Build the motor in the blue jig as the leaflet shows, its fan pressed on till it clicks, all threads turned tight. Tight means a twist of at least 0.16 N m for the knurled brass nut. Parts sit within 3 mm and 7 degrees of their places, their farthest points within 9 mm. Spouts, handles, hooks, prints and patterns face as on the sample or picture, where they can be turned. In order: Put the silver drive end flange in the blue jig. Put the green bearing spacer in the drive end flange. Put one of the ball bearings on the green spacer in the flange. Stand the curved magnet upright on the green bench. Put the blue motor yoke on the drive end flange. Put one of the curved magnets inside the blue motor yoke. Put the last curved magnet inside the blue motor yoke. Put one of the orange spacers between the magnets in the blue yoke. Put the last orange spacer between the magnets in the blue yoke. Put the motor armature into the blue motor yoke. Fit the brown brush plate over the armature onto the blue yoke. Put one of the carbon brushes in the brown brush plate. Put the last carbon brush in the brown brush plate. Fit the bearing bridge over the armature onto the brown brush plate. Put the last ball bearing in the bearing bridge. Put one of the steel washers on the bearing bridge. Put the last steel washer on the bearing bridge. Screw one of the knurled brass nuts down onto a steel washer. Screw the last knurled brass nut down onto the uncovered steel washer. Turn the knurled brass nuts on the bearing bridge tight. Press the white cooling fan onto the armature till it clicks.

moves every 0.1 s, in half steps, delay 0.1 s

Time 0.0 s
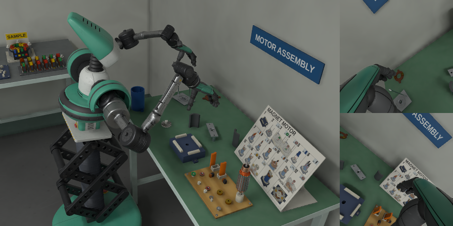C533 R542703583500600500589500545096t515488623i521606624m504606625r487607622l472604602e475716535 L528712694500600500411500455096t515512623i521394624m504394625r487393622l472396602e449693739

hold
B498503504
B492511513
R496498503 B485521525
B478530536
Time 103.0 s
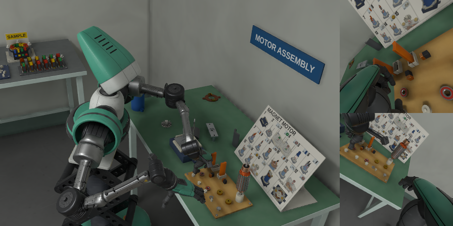C533 R521749484500600500594500535096t516477618i521616618m504617619r488617616l472613596e427743472 L547783566489599511426499433019t517477606i517430608m506456574r490459566l478461559e514719625

hold
hold
hold
Le499478496
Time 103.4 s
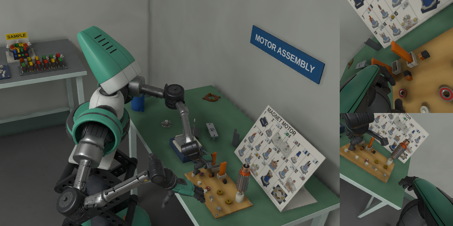C533 R521749484500600500594500535096t516477618i521616618m504617619r488617616l472613596e427743472 L547784566490599510426499433019t517477606i517430608m506456574r490459566l478461559e514719625

Le496456491
L500498500e493450483
Le489448484
Le487452484
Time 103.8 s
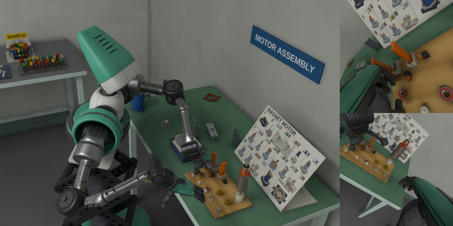C533 R521749484500600500594500535096t516477618i521616618m504617619r488617616l472613596e427742472 L547784566490599510426500433019t517477606i517430608m506456574r490459566l478461559e513712623

hold
hold
hold
hold
L502506500
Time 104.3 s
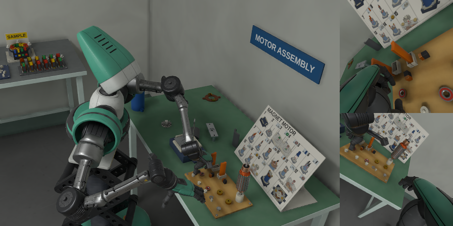C533 R521749484500600500594500535096t516477618i521616618m504617619r488617616l472613596e427742472 L547784566490599510426499433019t517477606i517430608m506456574r490459566l478461559e512706621

L500516500
L500524502e505526505
L500526502498502500500e509534513
L502520502e506528511
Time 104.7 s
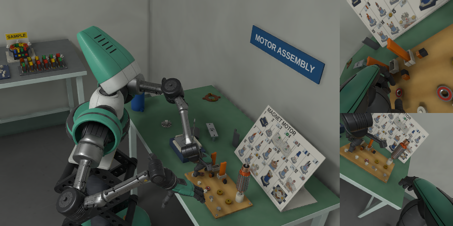C533 R521749484500600500594500535096t516477618i521616618m504617619r488617616l472613596e427742472 L548788566490599510426499433019t517477606i517430608m506456574r490459566l478461559e512709621

L500512500e503520504
Le502514500
hold
L500500500
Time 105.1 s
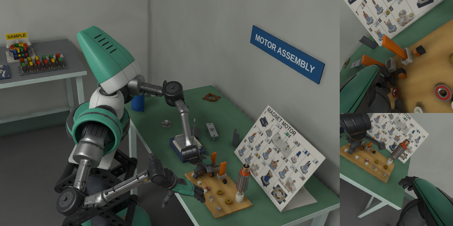C533 R521749484500600500594500535096t516477618i521616618m504617619r488617616l472613596e427742472 L548790566490599510425499433019t517477606i517430608m506456574r490459566l478461559e513714622

Li500499500
Lt500497500i500503500
Lt501495500i501505500
hold
Li501505500
Lt500498500i500505500
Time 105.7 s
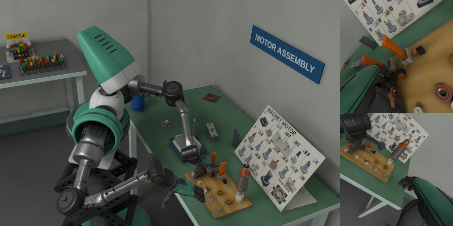C533 R521749484500600500594500535096t516477618i521616618m504617619r488617616l472613596e427742472 L548790566490599510425499433013t517473606i518434608m506456574r490459566l478461559e513714622

Li500505500
Lt500501500i500501500
Lt500499499i500502499r500500499
Lt500496498i501503498m500500497r500500497l501499498
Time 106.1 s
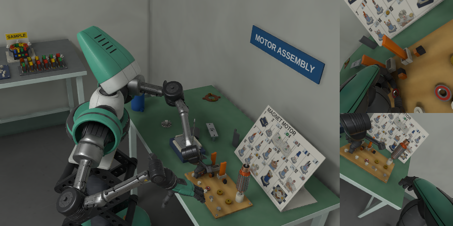C533 R521749484500600500594500535096t516477618i521616618m504617619r488617616l472613596e427742472 L548790566490599510425499433010t517472607i518438608m507456574r490459566l478461559e513714622

Li501504498
Lt500499499i500502499m500500497r500500497l501499497
Lm500500497r500500497
Lm500500497l500500498
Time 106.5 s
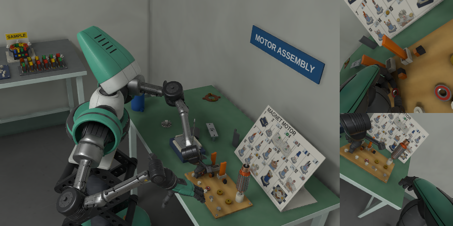C533 R521749484500600500594500535096t516477618i521616618m504617619r488617616l472613596e427742472 L548790566490599510425499433009t517471606i518438608m507456570r490459562l479460556e513714622

Lt500497499i501504499m500500497r500500497l500500498
Lt500498499m500500497r500499498
L500498500l500499499
L500488500
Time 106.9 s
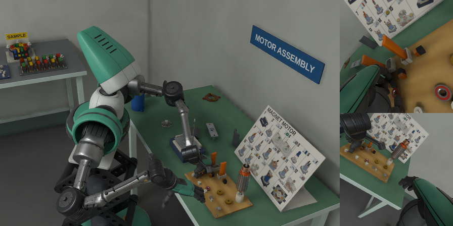C533 R521749484500600500594500535096t516477618i521616618m504617619r488617616l472613596e427742472 L548790566490599510425499433009t518470606i518438608m507456566r490459559l479460554e513714622

L496476501m500500501e503498507
L487460507500504500500e509498527
L474450515500512500500e515500544
L447458533500516500500t500498499e518496562
